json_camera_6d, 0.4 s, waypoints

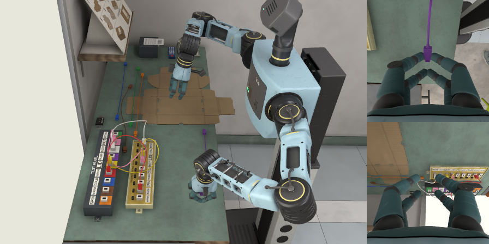R -30 -118 1552, -24 75 62, 4 64 -76, 27, tips 19 -22 131, 19 22 131, -19 22 131, -19 -22 131. L 65 258 1372, -4 60 80, 100 0 5, 9, tips 18 12 130, 19 -13 131, -19 -7 128, -19 4 128. Base. Camera 1173, 4 -77 -64
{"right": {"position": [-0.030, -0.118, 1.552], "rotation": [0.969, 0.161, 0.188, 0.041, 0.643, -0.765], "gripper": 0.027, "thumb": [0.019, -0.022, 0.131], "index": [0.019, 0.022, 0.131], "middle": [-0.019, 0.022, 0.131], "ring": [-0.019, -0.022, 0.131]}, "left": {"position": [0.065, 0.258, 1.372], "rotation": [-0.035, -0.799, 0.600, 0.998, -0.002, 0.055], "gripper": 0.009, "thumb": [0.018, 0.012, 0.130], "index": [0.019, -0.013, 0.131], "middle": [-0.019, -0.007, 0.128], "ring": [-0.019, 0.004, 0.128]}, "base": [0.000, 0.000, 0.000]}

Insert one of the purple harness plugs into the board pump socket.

{"right": {"position": [-0.024, -0.051, 1.428], "rotation": [0.925, 0.234, 0.298, 0.083, 0.643, -0.762], "gripper": 0.027, "thumb": [0.019, -0.021, 0.131], "index": [0.019, 0.022, 0.131], "middle": [-0.019, 0.022, 0.131], "ring": [-0.019, -0.021, 0.131]}, "left": {"position": [-0.006, 0.171, 1.401], "rotation": [-0.016, -0.999, -0.033, 0.996, -0.019, 0.089], "gripper": 0.000, "thumb": [0.019, -0.004, 0.122], "index": [0.019, 0.014, 0.116], "middle": [-0.019, 0.012, 0.117], "ring": [-0.019, -0.014, 0.117]}, "base": [0.000, 0.000, -0.001]}
